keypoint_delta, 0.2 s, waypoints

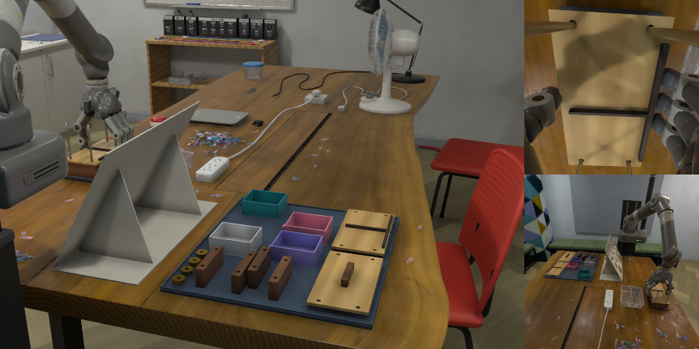R -461 543 1675, 1 100 0, 94 -1 -33, 105, tips 0 -69 175, 30 59 178, 0 59 178, -30 59 178. Base. Camera 609, 0 35 94, 100 0 0

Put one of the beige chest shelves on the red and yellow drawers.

R500500500495501502504500499t500498500i500502500m500502500r500502500 B500500500
